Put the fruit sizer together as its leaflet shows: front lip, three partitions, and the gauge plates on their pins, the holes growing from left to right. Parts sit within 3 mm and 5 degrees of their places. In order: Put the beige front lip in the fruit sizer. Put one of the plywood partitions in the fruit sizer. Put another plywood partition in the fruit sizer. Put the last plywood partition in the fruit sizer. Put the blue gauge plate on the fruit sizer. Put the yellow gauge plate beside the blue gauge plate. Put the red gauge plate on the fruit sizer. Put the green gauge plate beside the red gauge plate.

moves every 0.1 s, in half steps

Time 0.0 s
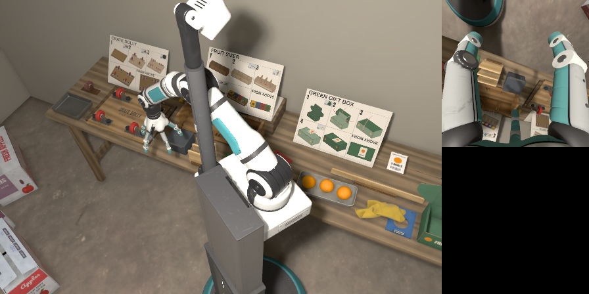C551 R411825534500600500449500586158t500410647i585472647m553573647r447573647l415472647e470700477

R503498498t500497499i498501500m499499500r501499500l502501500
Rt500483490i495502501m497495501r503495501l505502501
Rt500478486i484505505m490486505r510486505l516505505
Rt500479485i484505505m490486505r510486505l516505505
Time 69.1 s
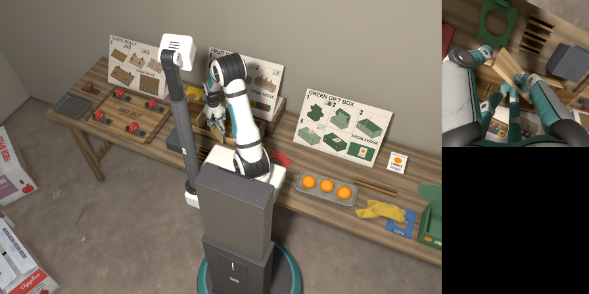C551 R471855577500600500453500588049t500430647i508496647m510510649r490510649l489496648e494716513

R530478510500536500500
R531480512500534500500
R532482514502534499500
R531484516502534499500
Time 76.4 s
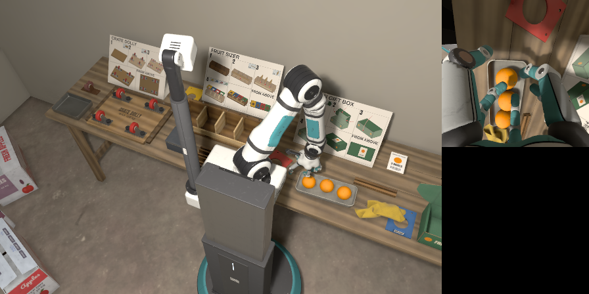C551 R575876519493597522595500530079t500430647i523492646m521530647r478530647l477493647e553717492

R571508417507524500500
R572508419507524500500
R571508420507526500500
R571508420507526500500
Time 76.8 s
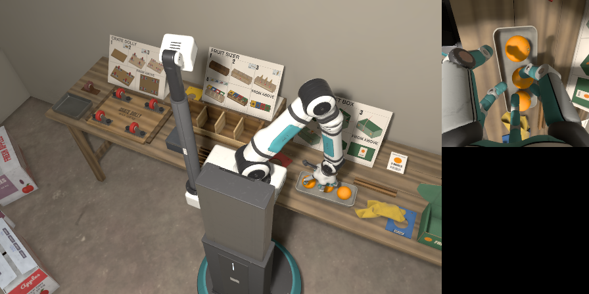C551 R591878501496596529599500511079t500430647i523492646m521530647r478530647l477493647e563721478

R573508420507524500500
R574508422506524499500
R575508424506524499500
R575508424506524499500
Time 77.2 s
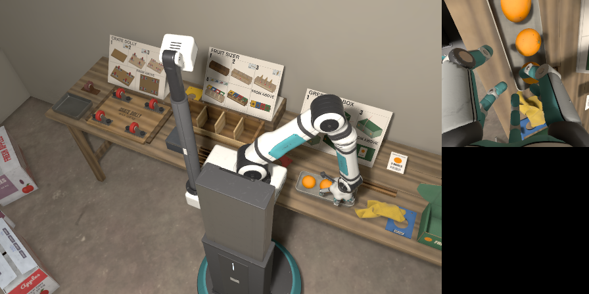C551 R608880484502594535600500493079t500430647i523492646m521530647r478530647l477493647e569726465

R576510425506524499500
R577510427506522499500
R578512429506520499500
R580512431505520497500
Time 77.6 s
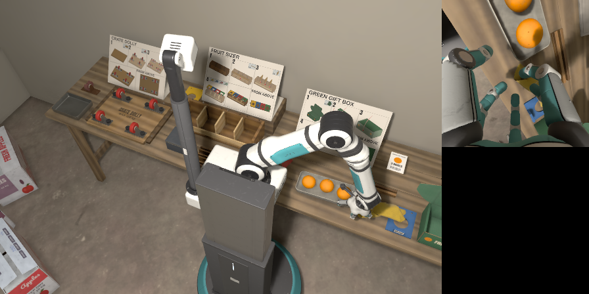C551 R623882470508592539598501478079t500430647i523492646m521530647r478530647l477493647e575734455

R580514435505520497500
R581516437505520497500
R584518437505518497500
R586518441503516498500
